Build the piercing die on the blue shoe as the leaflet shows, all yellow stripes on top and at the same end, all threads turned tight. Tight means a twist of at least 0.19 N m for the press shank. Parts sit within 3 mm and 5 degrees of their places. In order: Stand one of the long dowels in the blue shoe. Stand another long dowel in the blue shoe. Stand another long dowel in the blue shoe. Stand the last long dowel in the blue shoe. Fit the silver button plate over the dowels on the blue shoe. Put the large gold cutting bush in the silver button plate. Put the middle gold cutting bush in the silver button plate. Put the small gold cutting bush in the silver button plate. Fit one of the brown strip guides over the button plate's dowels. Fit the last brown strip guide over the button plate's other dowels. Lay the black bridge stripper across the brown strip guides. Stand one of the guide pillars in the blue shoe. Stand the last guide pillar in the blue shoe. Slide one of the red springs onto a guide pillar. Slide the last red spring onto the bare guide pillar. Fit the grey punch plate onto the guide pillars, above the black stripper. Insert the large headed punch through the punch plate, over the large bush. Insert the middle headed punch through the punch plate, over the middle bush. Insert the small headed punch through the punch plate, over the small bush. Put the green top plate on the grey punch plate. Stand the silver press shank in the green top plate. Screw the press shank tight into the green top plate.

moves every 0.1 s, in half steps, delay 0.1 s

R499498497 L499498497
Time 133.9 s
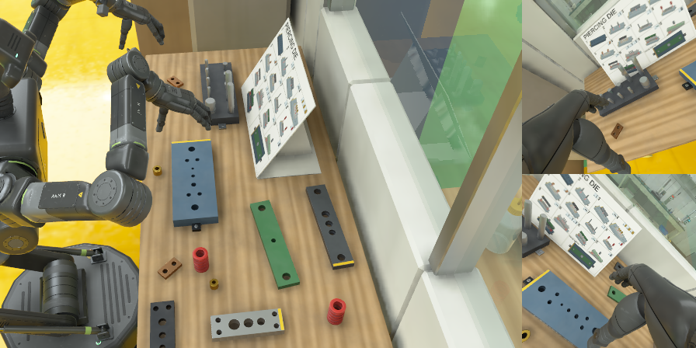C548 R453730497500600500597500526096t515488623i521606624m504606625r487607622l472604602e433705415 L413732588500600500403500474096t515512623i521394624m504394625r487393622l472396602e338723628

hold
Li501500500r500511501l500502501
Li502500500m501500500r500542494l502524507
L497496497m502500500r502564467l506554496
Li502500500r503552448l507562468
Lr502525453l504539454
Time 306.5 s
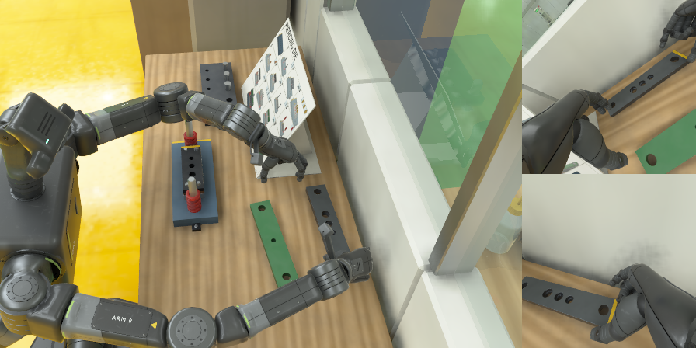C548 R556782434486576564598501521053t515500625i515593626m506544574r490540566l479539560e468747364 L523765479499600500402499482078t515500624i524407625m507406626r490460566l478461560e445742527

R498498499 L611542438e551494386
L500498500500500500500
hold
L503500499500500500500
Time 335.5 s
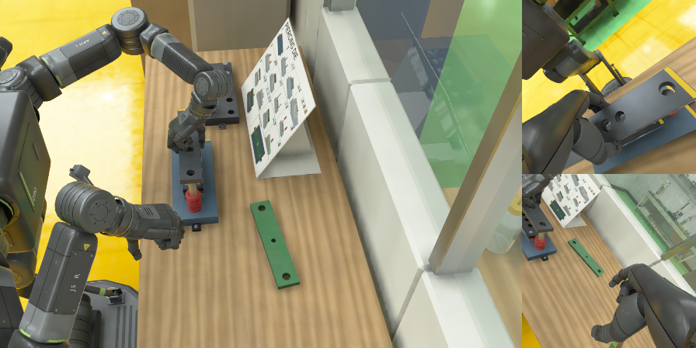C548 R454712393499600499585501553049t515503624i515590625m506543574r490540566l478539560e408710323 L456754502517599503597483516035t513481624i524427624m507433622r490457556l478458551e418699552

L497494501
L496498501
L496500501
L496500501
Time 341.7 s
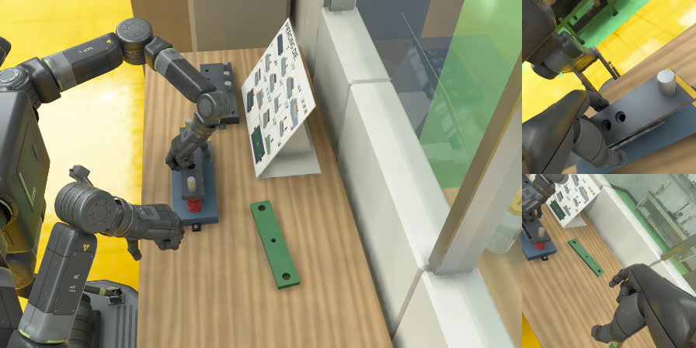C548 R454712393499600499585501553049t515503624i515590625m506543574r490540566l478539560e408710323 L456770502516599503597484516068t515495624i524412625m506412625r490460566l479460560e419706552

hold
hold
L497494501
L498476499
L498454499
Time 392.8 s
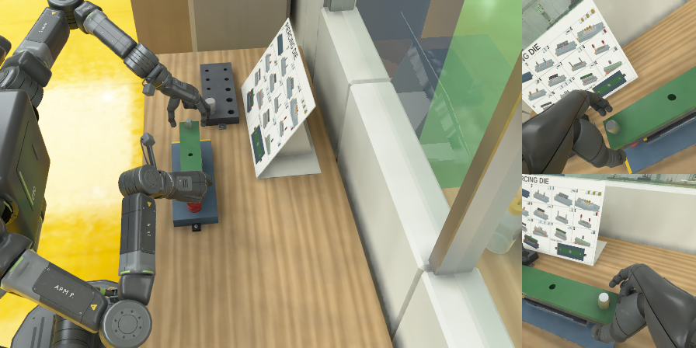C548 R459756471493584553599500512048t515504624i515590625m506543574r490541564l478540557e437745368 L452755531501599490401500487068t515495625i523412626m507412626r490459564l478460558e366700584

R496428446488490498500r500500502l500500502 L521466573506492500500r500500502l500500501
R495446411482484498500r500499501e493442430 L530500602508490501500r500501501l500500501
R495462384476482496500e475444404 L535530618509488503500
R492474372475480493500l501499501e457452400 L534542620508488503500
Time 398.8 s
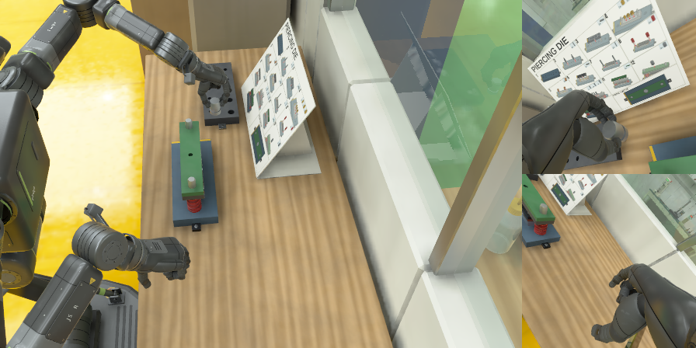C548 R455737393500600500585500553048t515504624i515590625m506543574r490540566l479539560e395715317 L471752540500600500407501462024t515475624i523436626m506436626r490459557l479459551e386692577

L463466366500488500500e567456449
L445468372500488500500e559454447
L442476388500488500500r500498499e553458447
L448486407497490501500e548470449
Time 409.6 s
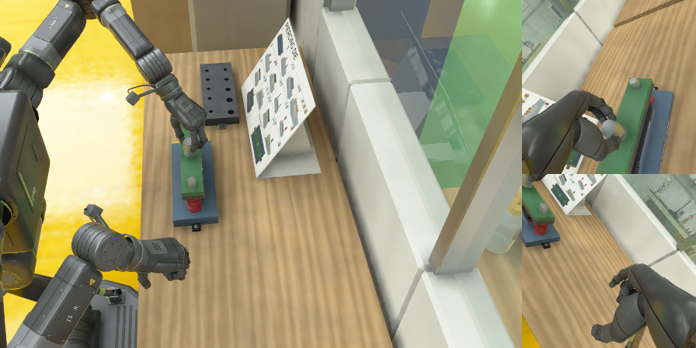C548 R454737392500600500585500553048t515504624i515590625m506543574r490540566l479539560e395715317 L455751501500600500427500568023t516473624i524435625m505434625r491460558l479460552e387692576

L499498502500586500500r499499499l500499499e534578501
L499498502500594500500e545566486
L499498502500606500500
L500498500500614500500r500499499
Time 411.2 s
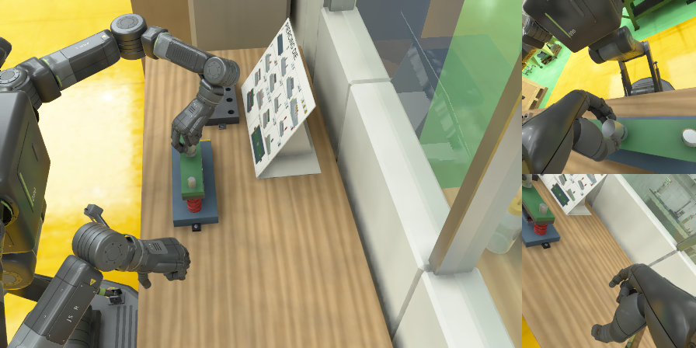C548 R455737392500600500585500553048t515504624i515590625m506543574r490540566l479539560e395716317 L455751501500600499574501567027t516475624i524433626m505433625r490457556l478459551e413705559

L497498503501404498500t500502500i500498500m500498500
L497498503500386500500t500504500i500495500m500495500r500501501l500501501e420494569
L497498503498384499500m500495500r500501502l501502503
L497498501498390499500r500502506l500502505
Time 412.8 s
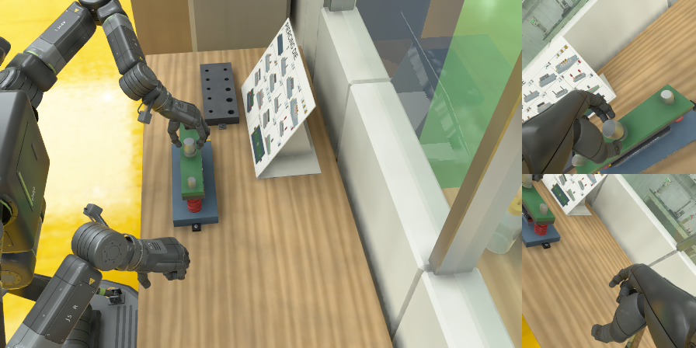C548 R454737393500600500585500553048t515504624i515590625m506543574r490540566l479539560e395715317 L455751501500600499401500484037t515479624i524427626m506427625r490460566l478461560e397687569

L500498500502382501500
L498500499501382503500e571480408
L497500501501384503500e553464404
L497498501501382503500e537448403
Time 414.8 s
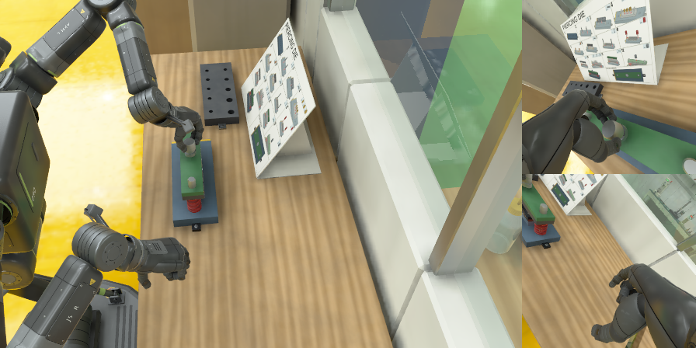C548 R454737392500600500585500553048t515504624i515590625m506543574r490540566l479539560e395715317 L455751501500600500428500430024t516474624i524435626m506435625r490460564l479461558e406674553

L499498504498616499500t502473491i498516495m500512495r500500497l500500498
L499498504498612499500l500500498e422540583
L499498504499604497500r500500497l501499498
L499498504500592500500r500500497l501499498
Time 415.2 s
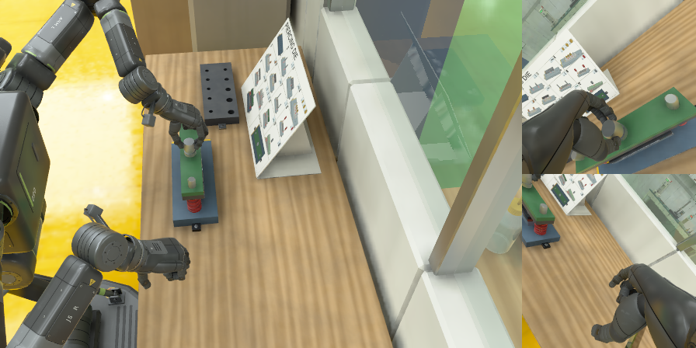C548 R454737392500600500585500553048t515504624i515590625m506543574r490540566l479539560e395715317 L455751501500600500400500503023t516473624i525435626m506434625r491460561l479461555e391681570

L499500502500584500500
L499498502498578499500t501474491r499499497l500500498
L499498502498576499500e490548522
L501498503498574499500l500500498e504566518
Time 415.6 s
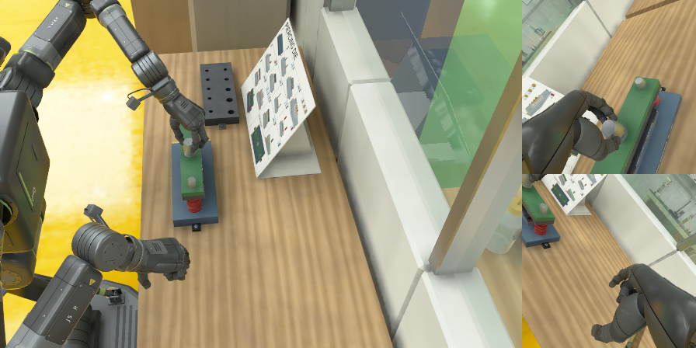C548 R454737392500600500585500553048t515504624i515590625m506543574r490540566l479539560e395715317 L455751501500600500419500558023t515473624i525435626m506434625r490460558l479460553e386688575

L501498503499580502500e519576511
L499498502500584500500e531576502
L499498502500590500500r500498499l500499499e545568486
L501500503499604502500
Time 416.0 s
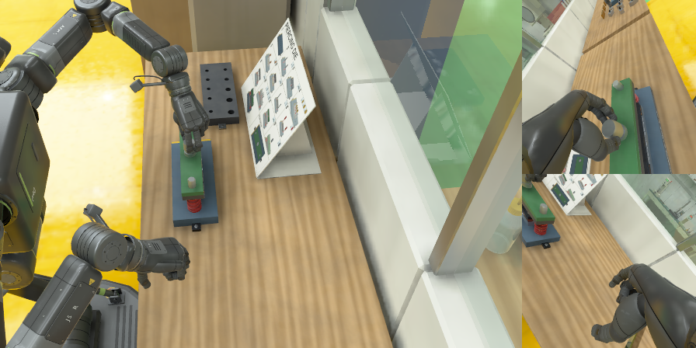C548 R454737392500600500585500553048t515504624i515590625m506543574r490540566l479539560e395715317 L455751501500600501462500593023t515473624i525435626m506434625r490459557l479460552e392703576

L499500502499614502500e576522453
L499498502500616500500
L499498502500616500500
L499498502500616500500e577498427
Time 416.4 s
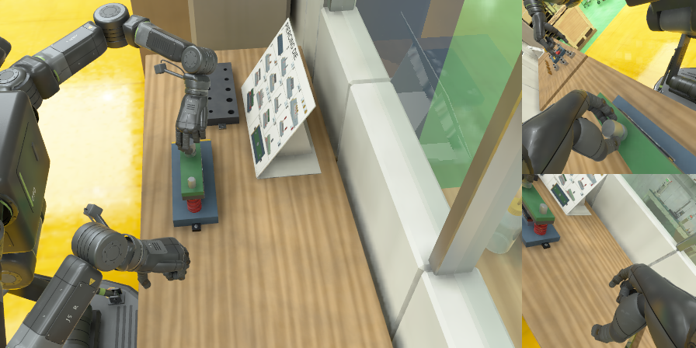C548 R454737392500600500585500553048t515504624i515590625m506543574r490540566l479539560e395715317 L455751501501600500538500592023t515473624i525435626m506434625r490458556l478459551e407707565

L499498502499596502500
L499498502502554501500e536488460
L499498502502518501500
hold
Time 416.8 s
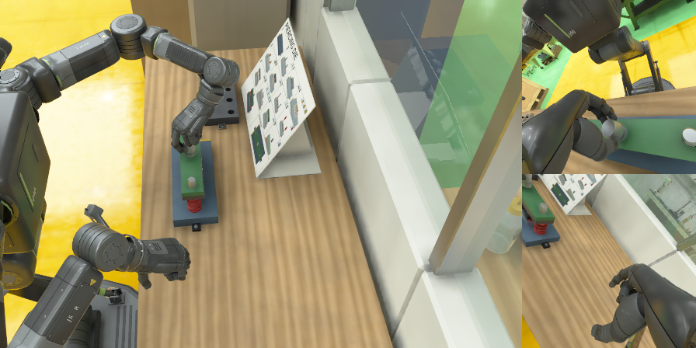C548 R455737392500600500585500553048t515504624i515590625m506543574r490540566l479539560e395715317 L455751501500600499580500559023t515473624i525435626m506434625r490458556l478459551e415705557

hold
L499498502502498501500t502479493i497513495m500510496
L499498502500492500500t501492498i499505499m500504499
L499498502500480500500t500501500i500499500m500499500
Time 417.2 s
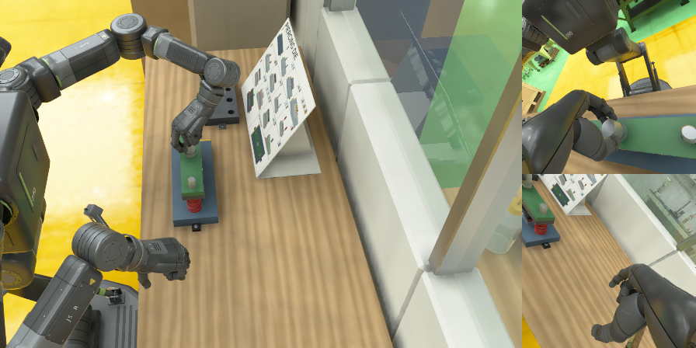C548 R454737392500600500585500553048t515504624i515590625m506543574r490540566l479539560e395715317 L455751501500600500580500560024t515473624i525435626m506434625r490458556l478459551e415705557

L499498502500462500500t500501500i500499500
L497498501500430500500t500502500i500499500m500499500e456494546
L497500501500402500500t500502500i500498500m500498500
L497498503500386500500t501505500i500494500m500495500r500500501l500500501
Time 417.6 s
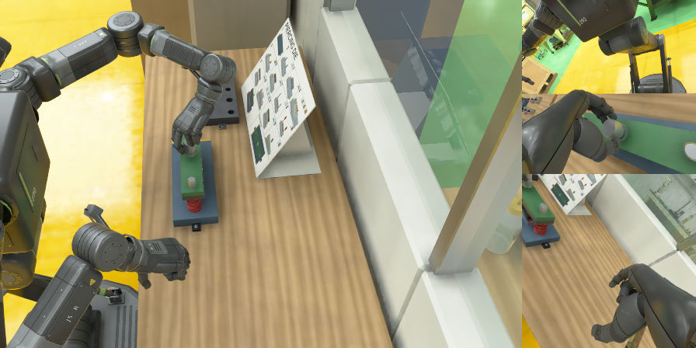C548 R455737392500600500585500553048t515504624i515590625m506543574r490540566l479539560e395715317 L455751501500600500554500584028t514476624i525433626m506432625r490458556l478459551e407705565

L497498503498384499500i499493499m500495500r500500503l500501503e419490562
L497496501499388497500t501503500i499496499m500497500r500501504
L498496499499396497500i499499500r500502507l501502506e432472537
L498496499498406499500r500500504l500500504
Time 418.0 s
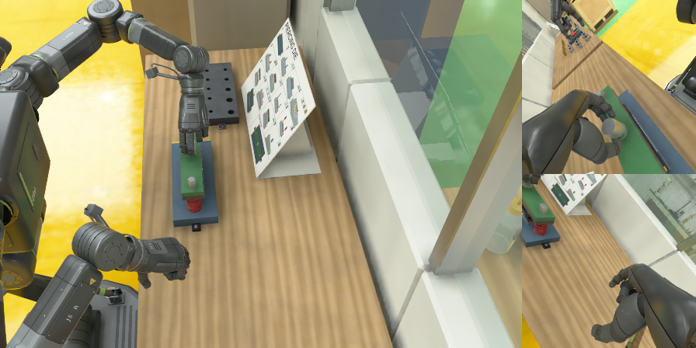C548 R454737393500600500585500553048t515504624i515590625m506543574r490540566l479539560e395715317 L455751502500600501478499598038t515480624i525427625m506427625r490458559l478460554e392702575

L498498499498412499500r500500504l500500503e461464514
L498500499500418500500r500500502l500500502
L498498499500420500500l501501502
L498498499500420500500r500500502l501501502
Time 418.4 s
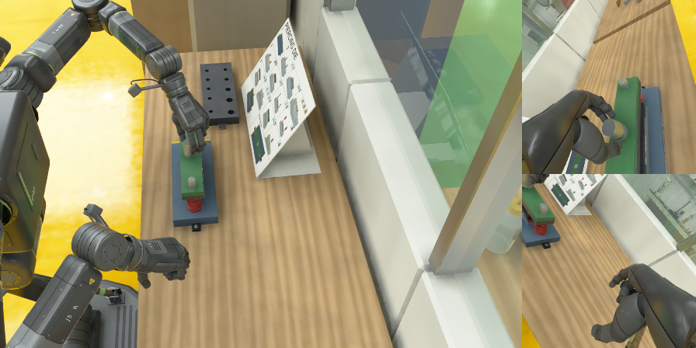C548 R454737392500600500585500553048t515504624i515590625m506543574r490540566l479539560e395715317 L455751502500600500426500567038t515480624i524427626m506427625r490459564l478460558e387695577

L500498500500420500500r500501502e516468484
L502498501500412500500i499500500
L502498501500404500500
L500498500500396500500e569464444
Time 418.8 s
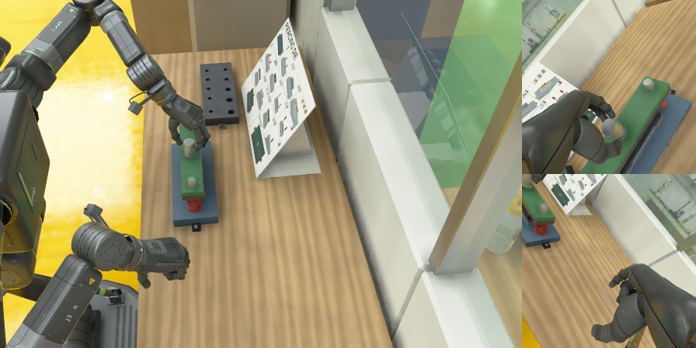C548 R454737392500600500585500553048t515504624i515590625m506543574r490540566l479539560e395715317 L455751502499600500401500514038t515480624i524427626m506427625r490460566l479461560e393689572

L500498500500390500500
L500498500500384500500e584462411
L500500500502384501500
L500500500502382501500
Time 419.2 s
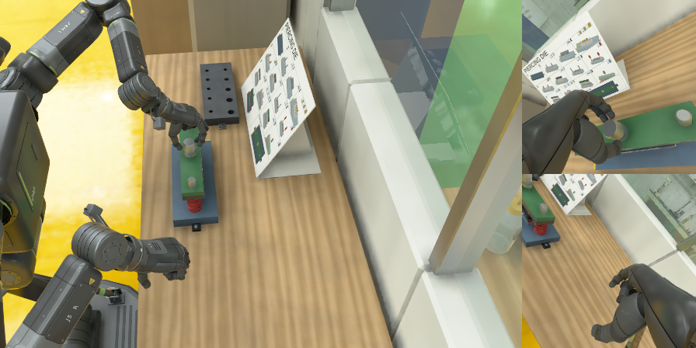C548 R454737392500600500585500553048t515504624i515590625m506543574r490540566l479539560e395715317 L455751502501600499419500441038t515480624i523427626m506427625r490460566l479461560e408683557

L498500499501382503500e559472406
L497500501501382504500e540452404
L497496501501384503500e528452410
L496498501499412502500e517474440
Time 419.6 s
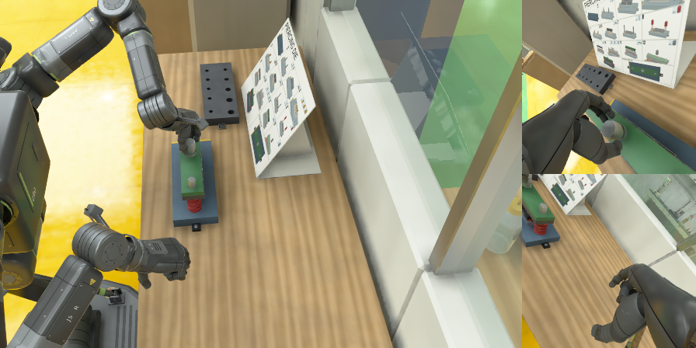C548 R455737392500600500585500553048t515504624i515590625m506543574r490540566l479539560e395715317 L455751502500600500489500401038t515480624i523427626m506427625r490460566l479461560e418676539

L497498501500456500500
hold
hold
hold
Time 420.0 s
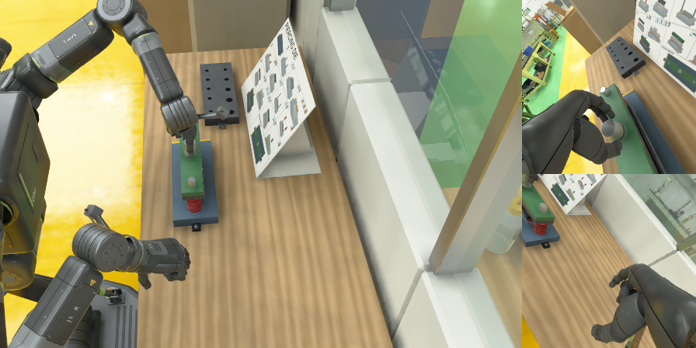C548 R455737392500600500585500553048t515504624i515590625m506543574r490540566l479539560e395715317 L455751502501600500518500402038t515480624i523427626m506427625r490460566l479461560e418674535

hold
Li500502500m500501500
L497498501500502500500t500496501i500506500m500505500
L497498501500508500500
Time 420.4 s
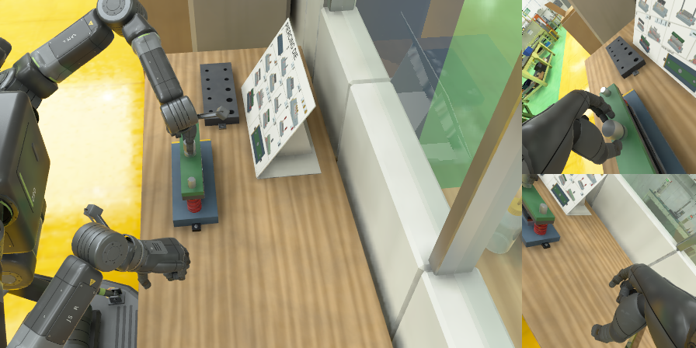C548 R454737392500600500585500553048t515504624i515590625m506543574r490540566l479539560e395715317 L455751501500600500518500402037t515480624i523428626m506428625r490460566l479461560e418674535

L497498501500520500500t500496500i500506500m500505500
L497500501500538500500t500494500i500506500m500505500
L499500502500570500500t500494500i500502500m500505500
L499498502498596499500t500495499i500504499m500502499e466488547
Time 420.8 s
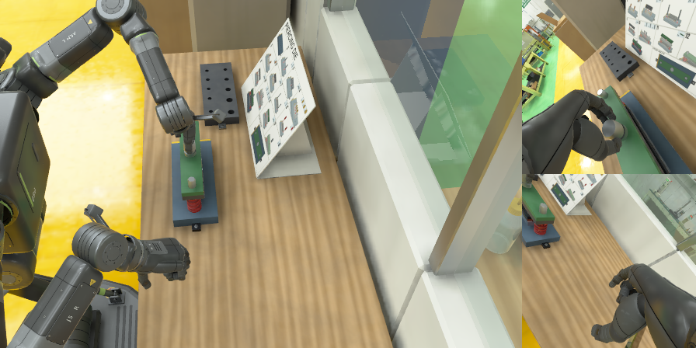C548 R455737392500600500585500553048t515504624i515590625m506543574r490540566l479539560e395715317 L455751501500600500504500400028t516476625i524433626m506433626r490460566l479461560e417674537

L497498501498612499500t500485496i499509497m500506497r500500498l500500498
L497500501500614500500t502475491i498514495m500511495r500500497e447500577
L499498502500616500500t502472490i498515495m500513495l501500497
L499498502500616500500t502472490i498517495m499514495r500500497e427520593
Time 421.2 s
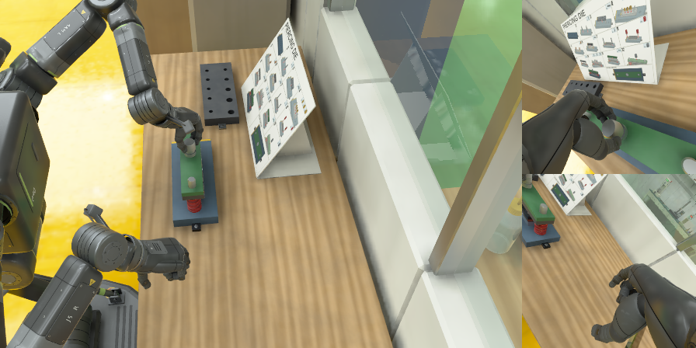C548 R454737392500600500585500553048t515504624i515590625m506543574r490540566l479539560e395715317 L455751501500600500428500430024t516473624i524434626m506434625r490460564l479461558e406674553

L499498502498616499500r500500497l501499497
L497498501499612497500r500500497
L497498501499602497500r500500497l500500498e432538565
L497498501500592500500r500500497l500500498
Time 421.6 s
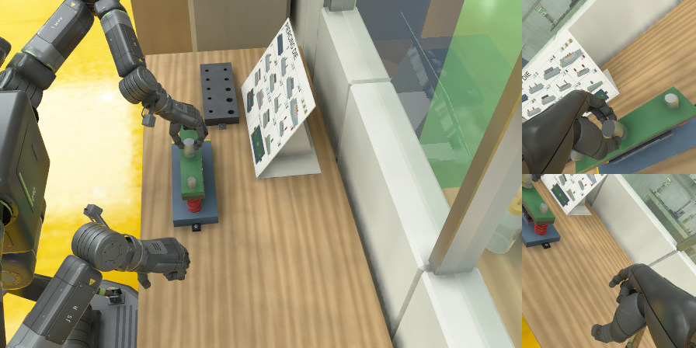C548 R454737393500600500585500553048t515504624i515590625m506543574r490540566l479539560e395715317 L455751501500600500400500503023t516473624i524435626m505435625r490460561l479460555e391681570

L497498501499584502500
L500498500497578501500
L500498500498576499500t501472490r499499498l500499498e492550523
L500498500498574499500e506568519
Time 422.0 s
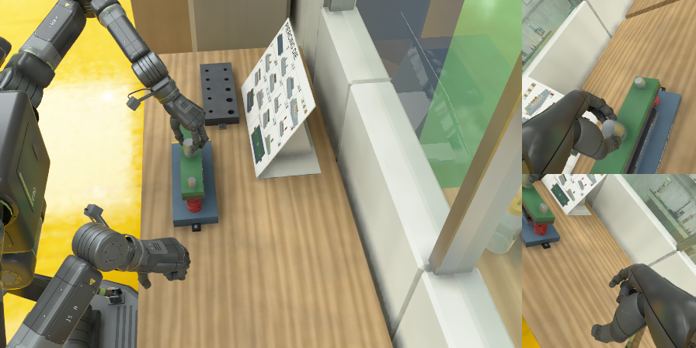C548 R454737392500600500585500553048t515504624i515590625m506543574r490540566l479539560e395715317 L455751501500600500415500553023t516473624i524435626m505435625r491460559l479460553e387685574

L499498502500580500500t501476492i497514495m501511495e519578511
L499498502500584500500t501480494i498512496m501509496r500499499l500499499e531578502
L499498502500592500500t501477493i498513496m500511496r500498499e545568486
L499498502500604500500t501474491i498515495m499512495
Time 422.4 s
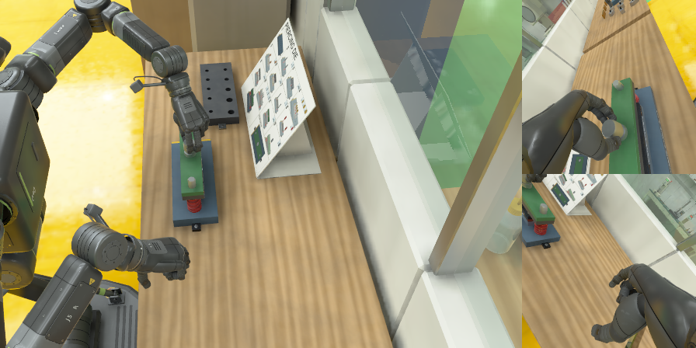C548 R454737392500600500585500553048t515504624i515590625m506543574r490540566l479539560e395715317 L455751501500600500462500592024t516473624i524435626m506434625r490459557l478459551e392703576

L498498499500612500500t501477493i497514496m500511496
L498498499500618500500t501475491i497515495m500513495r500499499e583512440
L500498500500616500500t502472490i497516494m500514494
L500498500500616500500e575490427
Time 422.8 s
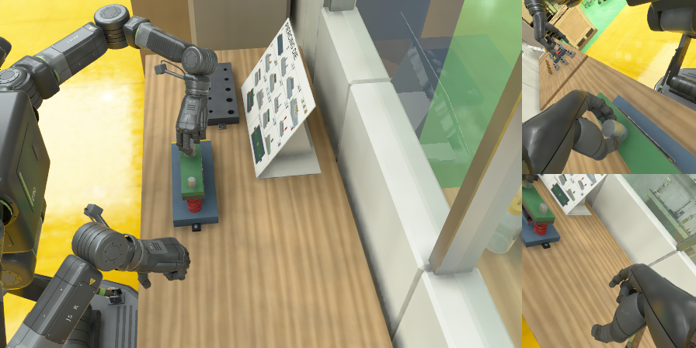C548 R455737393500600500585500553048t515504624i515590625m506543574r490540566l479539560e395715317 L455751501500600499539501592024t516473624i524435626m506434625r490457556l478458551e408707565

L498498499501596498500
L497498501503554499500
hold
hold
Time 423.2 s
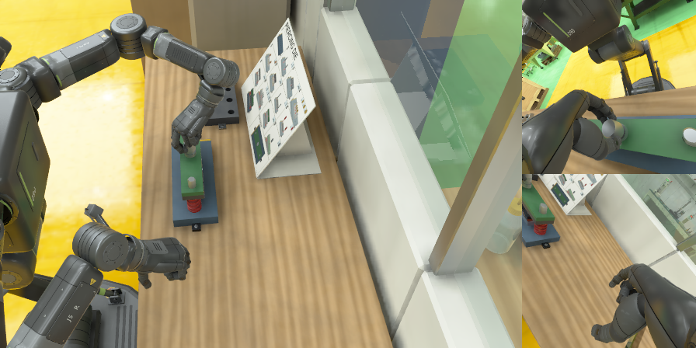C548 R455737392500600500585500553048t515504624i515590625m506543574r490540566l479539560e395715317 L455752501500600499580501559023t516473624i524435626m506435625r490457556l478458551e415706557

Lt500478493i498513496m500510496
Lt499480494i498512497m500509497
hold
hold
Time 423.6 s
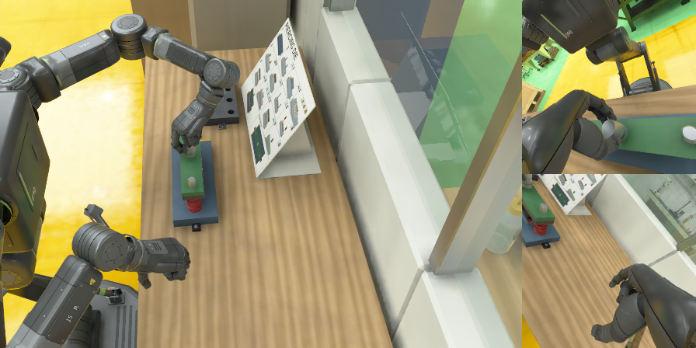C548 R455737392500600500585500553048t515504624i515590625m506543574r490540566l479539560e395715317 L455752501500600500580500559024t516474625i524435626m506435625r490457556l478458551e415706557

hold
Lt500488497i499507498m500505498
L497498501500494500500t500499500i500501500m500501500
L497498501500480500500t500501500i500499500m500499500
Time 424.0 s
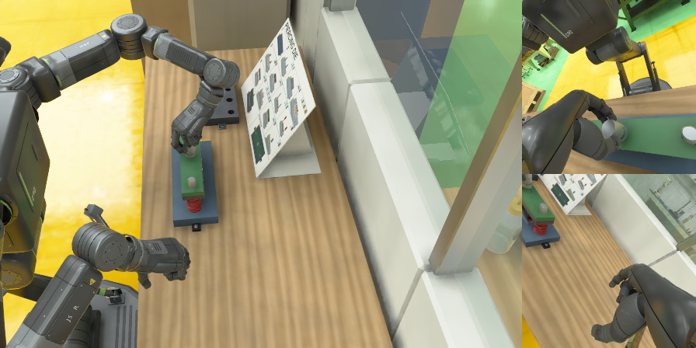C548 R455737392500600500585500553048t515504624i515590625m506543574r490540566l479539560e395715317 L455752501500600500580500560024t516474625i524435626m506434626r490457556l478458551e415706557

L497498501500462500500t500501500i500498500m500498500e479494524
L499498502500432500500t501501500i500497500m500498500
L499498504500402500500t501502500i500497500m500497500
L497498503498386499500t501505500i500493500m500494500r500501502l500501501e420494569
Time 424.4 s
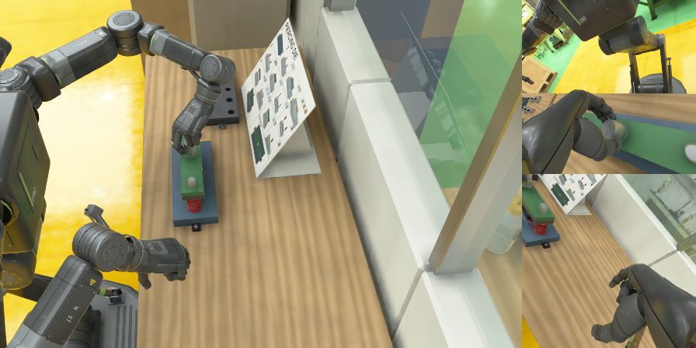C548 R455737392500600500585500553048t515504624i515590625m506543574r490540566l479539560e395715317 L455752501500600501554500584029t516476625i524432626m507432626r490457556l478458551e407705565

L497498503499384497500t500504499i500495499r500502506l500502505
L496496501499390497500t499502499m500497499r500501504l500501504
L498496499498396499500r500502504l501502504e432472535
L498496499498404499500t499499500r500501505l501501504
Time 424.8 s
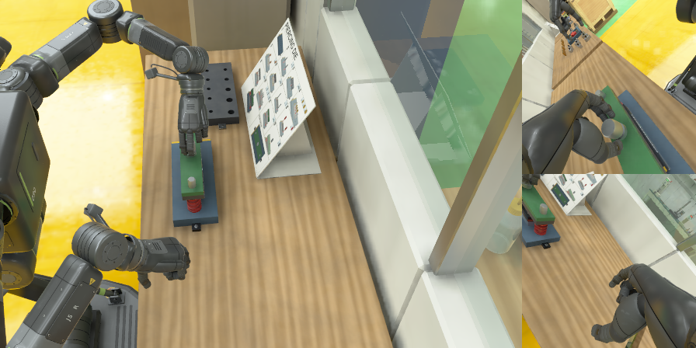C548 R454737393500600500585500553048t515504624i515590625m506543574r490540566l479539560e395715317 L455752502500600500479500598038t516480624i524427625m507427625r490459560l478460555e392702575

L500496500498412499500i500501500l501501504
L498500499500418500500r500499503l500499503e476472507
L500498500500420500500r500500502l500500501
L498498499500420500500l500500501
